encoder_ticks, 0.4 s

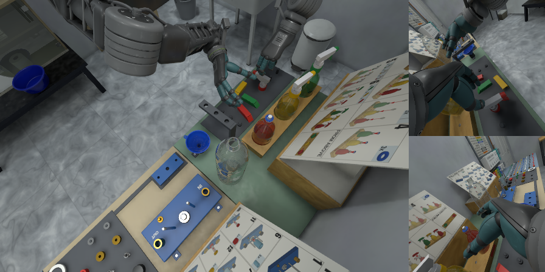R joints 95 7 -126 117 31 -115 -142, 490 -47 208, 90 22 -37, 24 -97 1, 94, tips 15 -8 124, 21 101 125, 4 102 125, -13 102 121. L joints 72 56 -88 107 104 -53 -49, 455 133 132, -1 0 -100, 1 100 0, 36, tips 15 -21 124, 23 -73 125, 6 -72 125, -10 -40 66. Torso joints 387. Base. Camera 693 -389 710, -34 24 -91, 73 68 -9
3127,2133,617,3381,2406,738,428,94,15,-8,124,21,101,125,4,102,125,-13,102,121,2871,2680,1042,3268,3230,1439,1494,36,15,-21,124,23,-73,125,6,-72,125,-10,-40,66,387,0,0,2048

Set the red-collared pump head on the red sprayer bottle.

3126,2131,618,3379,2407,737,428,94,15,-8,125,21,101,125,4,102,125,-13,103,121,2870,2681,1042,3268,3231,1439,1492,36,15,-21,124,24,-72,125,6,-72,125,-10,-40,66,387,0,3,2048
